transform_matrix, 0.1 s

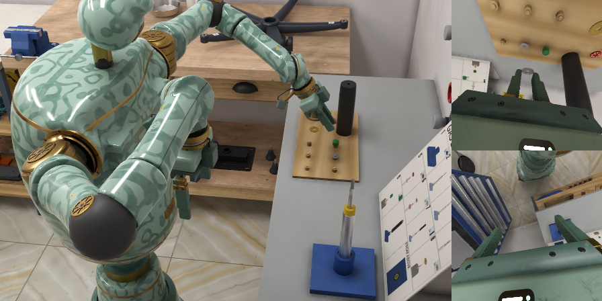R 282 -162 360, 0 0 -100, 0 100 0, 110. L 462 480 122, 57 3 -82, -3 100 1, 22. Base. Camera 610 -969 1099, -25 76 -60, 96 28 -4
right matrix: -1.000 0.000 -0.001 0.282 0.000 1.000 -0.001 -0.162 0.001 -0.001 -1.000 0.360; gripper: 0.110
left matrix: -0.823 -0.026 0.568 0.462 -0.015 1.000 0.026 0.480 -0.569 0.013 -0.823 0.122; gripper: 0.022
base: 0.000 0.000 0.000

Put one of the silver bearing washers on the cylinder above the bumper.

right matrix: -1.000 0.000 0.000 0.282 0.000 1.000 0.000 -0.162 0.000 0.000 -1.000 0.360
left matrix: -0.823 -0.025 0.568 0.473 -0.016 1.000 0.022 0.435 -0.568 0.009 -0.823 0.147; gripper: 0.000
